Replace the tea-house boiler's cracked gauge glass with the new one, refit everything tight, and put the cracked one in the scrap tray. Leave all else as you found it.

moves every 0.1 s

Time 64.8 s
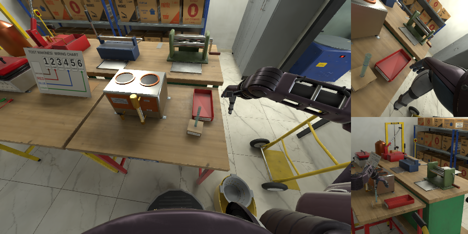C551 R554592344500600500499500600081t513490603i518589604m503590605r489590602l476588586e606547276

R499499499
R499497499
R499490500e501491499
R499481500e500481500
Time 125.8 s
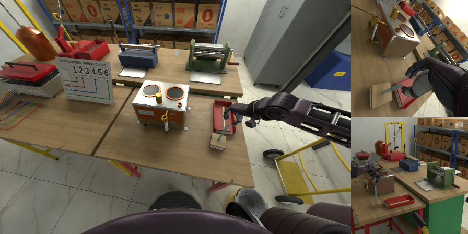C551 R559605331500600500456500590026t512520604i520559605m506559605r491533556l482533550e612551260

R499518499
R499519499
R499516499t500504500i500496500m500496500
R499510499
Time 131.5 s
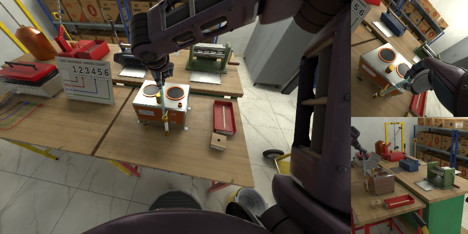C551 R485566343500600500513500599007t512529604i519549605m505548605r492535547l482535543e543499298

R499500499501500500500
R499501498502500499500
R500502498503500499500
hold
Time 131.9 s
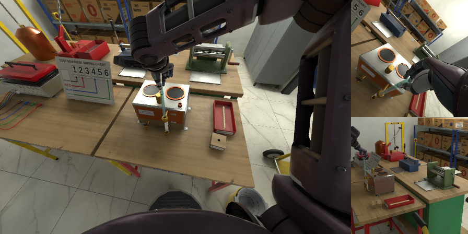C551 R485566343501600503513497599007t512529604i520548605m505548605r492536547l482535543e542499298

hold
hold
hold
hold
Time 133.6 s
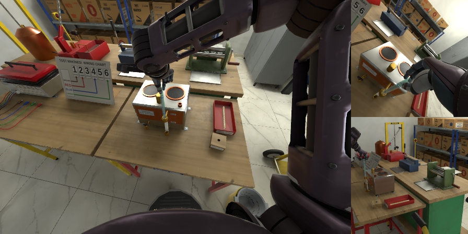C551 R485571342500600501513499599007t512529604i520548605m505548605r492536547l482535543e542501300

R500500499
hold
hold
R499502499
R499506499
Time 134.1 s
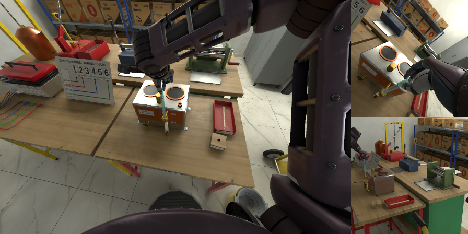C551 R485571343500600501513499599007t512529604i520548605m505548605r492536547l482535543e542501300

R499513499e496503503
R500520499e495507506
R500527499e499517513
R500532499e500524517
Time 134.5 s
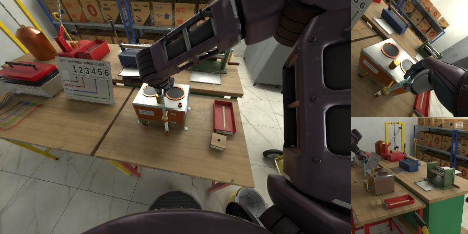C551 R485580343500600501513499599007t512529604i520548605m505548605r492536547l482535543e541505303

R499534500
R499534500
R499534499
R499532498e496523513
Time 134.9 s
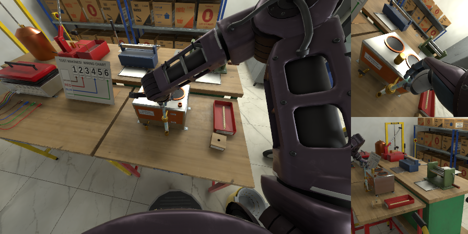C551 R485594343500600501513499599007t512529604i520548605m505548605r492536547l482535543e540514309

R500528498e500526513
R500522499e501522510
R500514499
R499507499
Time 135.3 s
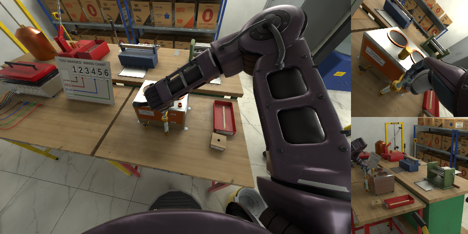C551 R485602342500600501513499599007t512529604i520548605m505548605r492536547l482535543e539522312

hold
hold
hold
Rt499510497
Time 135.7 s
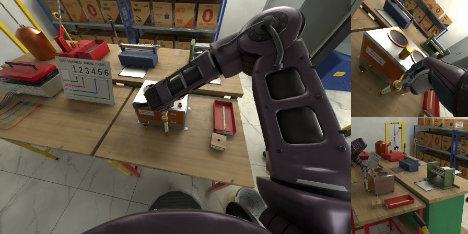C551 R485603343500600501513499599007t512529604i520548605m505548605r492536547l482535543e539523313

hold
hold
hold
R499501500500500499500
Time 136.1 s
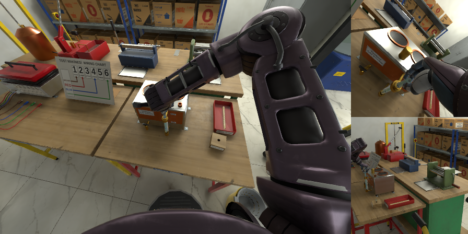C551 R485603343500600501513499599007t512529604i520548605m505548605r492536547l482535543e539523313

R499502500
R499503499499500499500
R499504499t501510497i498495499
R499505499
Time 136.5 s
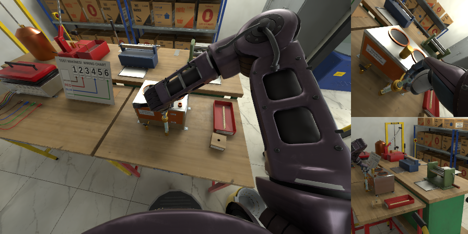C551 R485604343501600500513499599007t512529604i520548605m505548605r492536547l482535543e539524313

R499505499
R499505499
R500506499
R500506499
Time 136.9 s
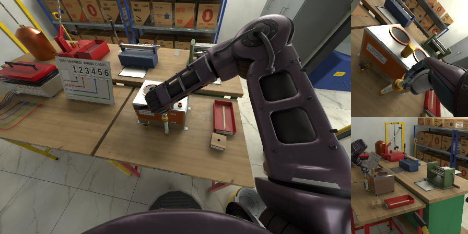C551 R485607343501600500513500599007t512529604i519548605m505548605r492536547l482535543e538525314

R499506499
R499504499
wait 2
Rt500507498i499496499m500497499
Rt500502500i500499500m500499500
Rt500499500i500501500m500501500
Rt500497500i500503500m500503500
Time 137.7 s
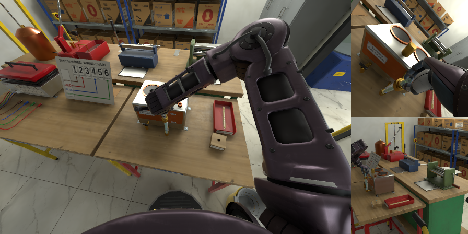C551 R485608343501600501513499599009t512528605i520549606m505549605r492536547l482535543e538527314

Rt500495500i500507500m500506500
Rt500491500i500511500m500510500r500498502l500499503
R499499499t501494500i500508500r500498505
Ri500504500m501504500r500499504l500498505
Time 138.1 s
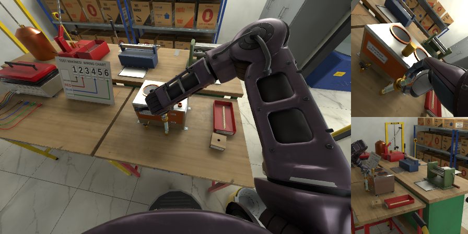C551 R485608343501600500513500599025t512520605i520559606m505557605r492534549l482534545e538527314

Rr500500506
Ri500499500l500500502
R500498499l501500501
R500492499r500500502l501500501
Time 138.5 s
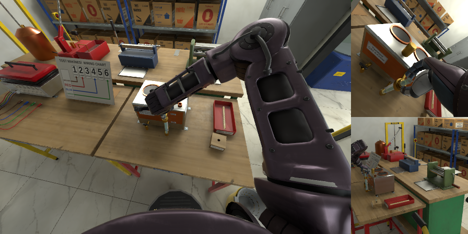C551 R485608343501600500513499599026t513520604i519559606m505558605r492534554l482533548e538526314

R500485500500499500500t500497500i500503500m500504500
R502479502501494500500l500500501
R506478506500487500500m500503500l500500501e526491495
R513484512500477500500e541500496
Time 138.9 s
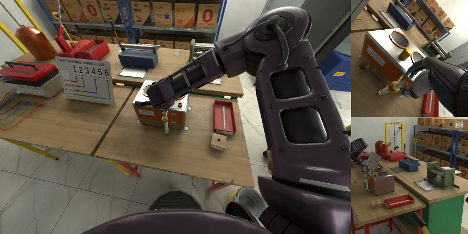C551 R486602344501600501508499600031t513517604i520561606m506562605r492534555l482533549e543523312

R519492518500468500500e550504494
R523497521500462500500e548506492
R523499521499461500500e542505490
R522500520499463500500e536512492
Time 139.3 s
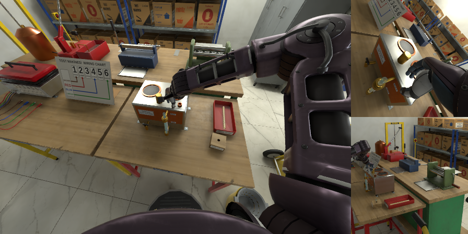C551 R494599352501600500458500591032t513517604i519562606m506562605r492534556l482533550e561525310

R521501520500466501500e528514494
R518504518501475501500
R514506515501485501500
R508506509501493500500
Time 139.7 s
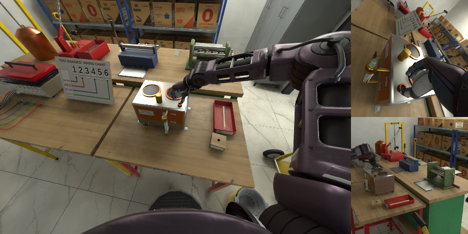C551 R502600359499600500429500570032t513517604i519562606m506562605r492534556l482533550e569530308

R504504504500497499500
R501502500
hold
hold
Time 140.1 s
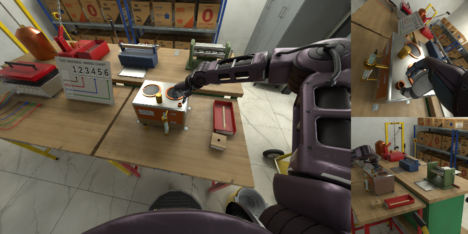C551 R504602360500600500427500568032t513517604i519562606m506562605r492534556l482533550e570532308

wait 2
R499502499
R499506499
R500511499
R500513499
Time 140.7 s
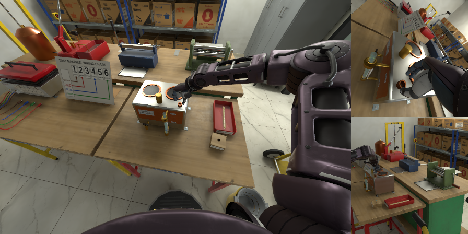C551 R504604360500600500427500568032t513517604i519562606m506562605r492534556l482533550e570533309

R500513498e503513502
R499511498501500500500t500506500i500494500m500495500e504512501
R500507499e504509500
R499504499i500494500e501503500
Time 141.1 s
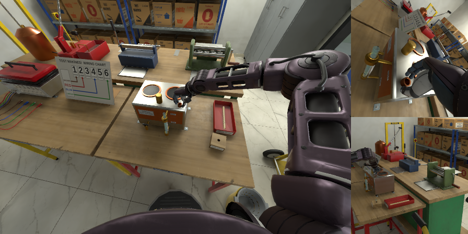C551 R504609360500600500427500568027t513519604i520559606m506560605r492534556l482533550e571538309

R499501499500500500500t500504500i500494500m500495500
Rt500504500i500494500m500495500
Rt500504500i500493499m500495500
R499500499t500499500i500499499m500495500
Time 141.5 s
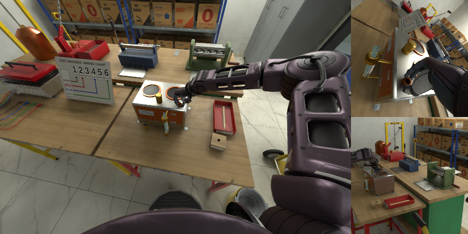C551 R504609360500600500427500568017t512523605i520553606m506553605r492534556l482533550e571538309

Rm500497500
Rt501507498i500496499m500499499
Rt501513497i499493499m500498499r500500498l500500498
R499497499t501511498i499494499m500499499
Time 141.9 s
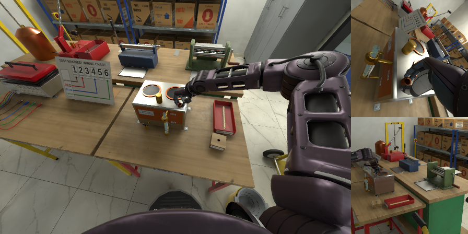C551 R504609360500600500427500568017t513523605i520552605m506552605r492534556l482533550e571538309

R499493499t501510498i499494498m499498499r500500497
R498486498500499500500i499493498m499497499l501500498
R496479497500498500500r500500498
R492477492500494500500r500500498l501500498
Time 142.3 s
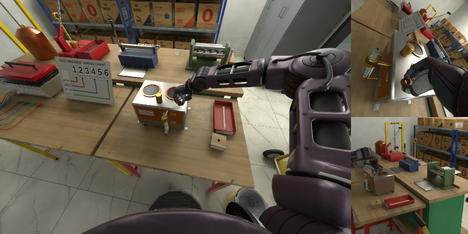C551 R503604360500600500426500567015t512524605i520552606m505552605r492534552l483533547e571536308

R485482486500487500500
R477488479500480500500r500500498l500500498
R472494475500475500500
R470497473500473500500r500500498
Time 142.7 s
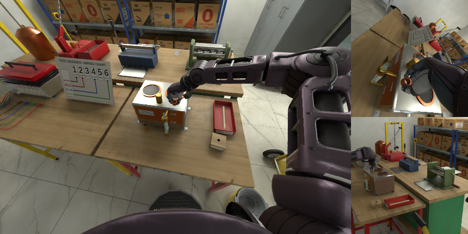C551 R496599353500600501412500547015t512524605i520552606m505552605r492534550l483533545e570536309

R470499473500473500500t502511497i498492497r499501498l500501499
R474501476500477500500t502512497m500497498l500501499e487508507
R481504482500484500500i498491497e488506506
R489505490500491500500r500501499l500501499
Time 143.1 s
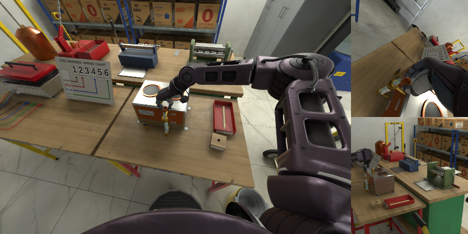C551 R486600344500600501401500517015t512524605i520552606m505551604r491535548l482534544e566540312

R495505495
R498503498r500501499
R499501499
hold
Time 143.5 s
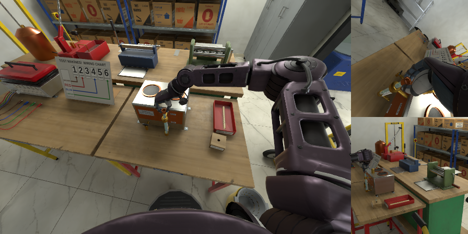C551 R485601343500600501401500514015t512524605i520552606m505551604r492536547l482535543e565541312

hold
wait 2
R499500499498500500500
R499500500495500501500
R499501500494500502500
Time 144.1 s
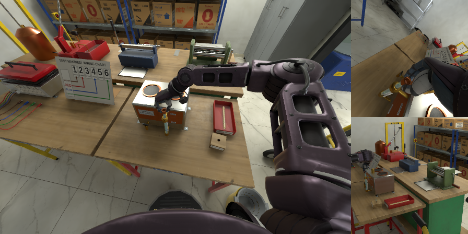C551 R485601343499600496401499514015t512524605i520552606m505551604r492536547l482535543e565542313

R499502500
R499504499
R498505498
R498505498
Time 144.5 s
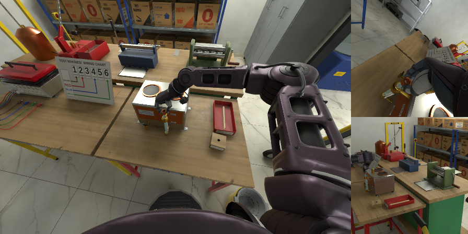C551 R485603343498600494401499514015t512524605i520552606m505551604r492536547l482535543e565545313

R499505499m501498500r500501499
R499506499
R499506499
R499506499
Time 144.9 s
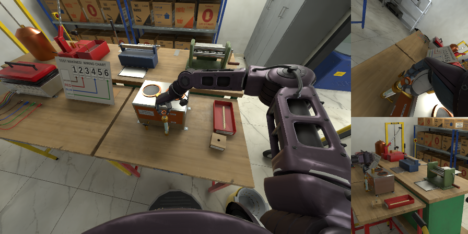C551 R485606343498600494401499514015t512524605i520552606m506552605r492536547l482535543e565546313

R499506499
R499506499
R499505499
R499505499
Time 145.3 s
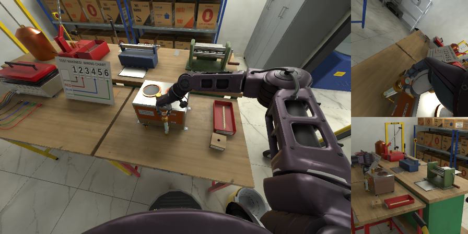C551 R485608343498600494401499514015t512524605i520552606m506552605r492536547l482535543e565548313

R499505499
R499506499
R499506499
R499504499
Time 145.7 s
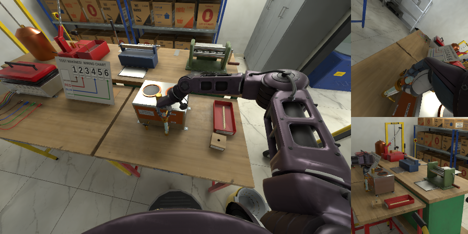C551 R485610343498600494401499514015t512524605i520552606m506552605r492536547l482535543e564549313

R499502499
R499499499t502513496i499490496
hold
hold
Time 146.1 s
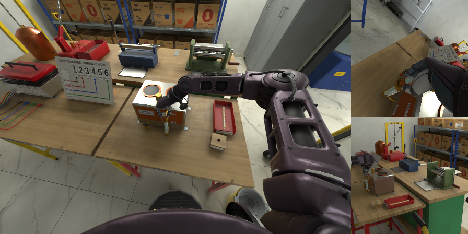C551 R485610343498600494401499514015t512524605i520551605m506552605r492536547l482535543e564549313

hold
hold
hold
R498500499t501507498i499494498m500498499
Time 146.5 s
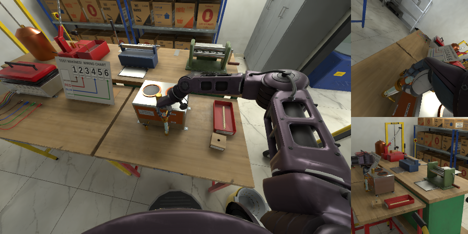C551 R485610343498600494401499514015t512524604i521551605m506552605r492536547l482535543e564549313

Rt500501500i500499500m500499500
Rt500498500i500502500m500502500
R499499499t500497500i500504500m500505500
Rt501492500i500510500m500510500r500500501l500500501
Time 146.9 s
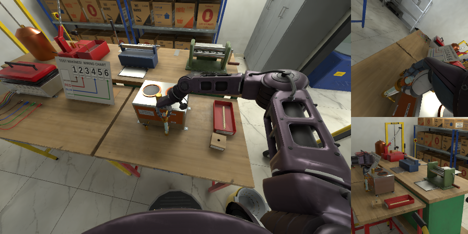C551 R485610343498600494401499514021t512521605i521554605m506555605r492536547l482535543e564550313

Ri499509500r500499504
Rt501496500i499506500r500497504l500498504
Rr500499504l500499503
Rt500501500m499500500r500500502l501498503
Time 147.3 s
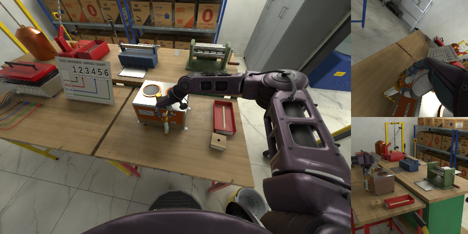C551 R485610343498600494401499514033t513516605i520562605m506562605r492534551l482533546e564549313

Rr500500502l501499502
R499497498l501499502
R499492498r500500502
R499484499r500500502l500500501
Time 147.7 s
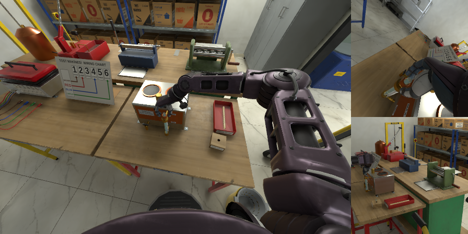C551 R485609343498600494401499514033t513517605i520562605m505562605r492534553l482532548e565549313

R499475499l500500501
R498469502t500493500i500507500m500507500
R495469507r500500501
R492474516501502499500l500501501
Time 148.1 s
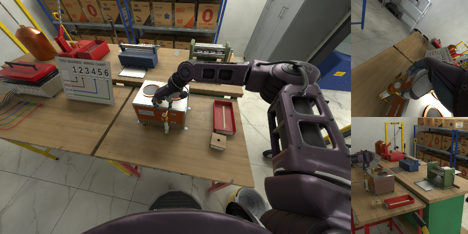C551 R484597345498600494401499514044t513511605i520568605m505568605r492534555l482532549e564544313

R489481528502503499500e479491506
R486488538503504499500
R485492543504505498500
R486497539503504498500
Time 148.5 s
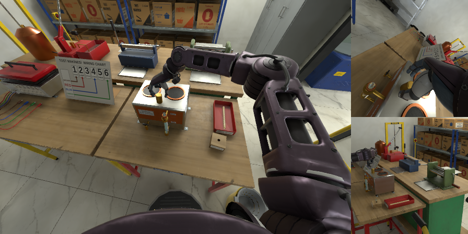C551 R479592361500600498402500520046t513510605i520569605m505569605r492534555l482533550e554542316

R489500530502503499500
R492503520
R496503510502501500500
R498503503
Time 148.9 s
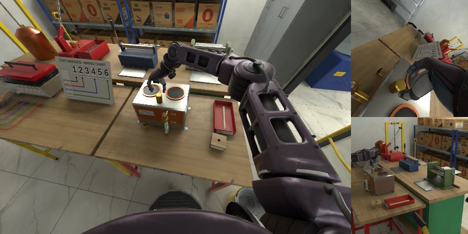C551 R477593368500600499402500522046t513510605i520569605m505569605r492534555l482533550e545545317

hold
hold
hold
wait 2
R499503499
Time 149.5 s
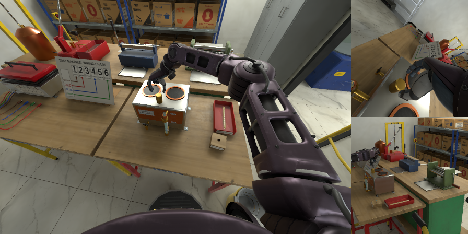C551 R477593369500600500402500522046t513510605i520569605m505569605r492534555l482533550e545546318

R499507499
R499513499
R499517499
R499519498e501507499
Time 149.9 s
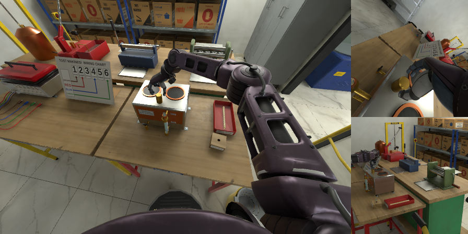C551 R477599369500600500402500522046t513510605i520569605m505569605r492534555l482533550e545549318

R499516498t500508500i500494500m500494500
R499510499t500514500i500488500m500488500
R499506499i500488500m500488500
Rt500503499i500498499m500498499
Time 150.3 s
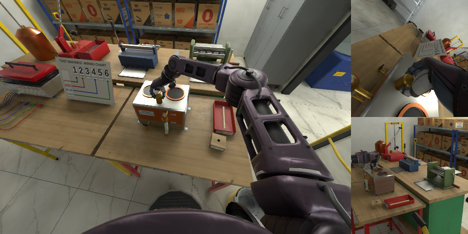C551 R477604369500600500402500522028t512519605i520560606m505559606r492534555l482533550e544551318

Rt501506498i499499499m500500499r500500499l500500499
Rt501512497i499497499m500497498r500500497l500500498
Rt501514497i499494499m500495499l501500498
Rt501514497i499492499m500493498l501500498
Rr500500498l501500498
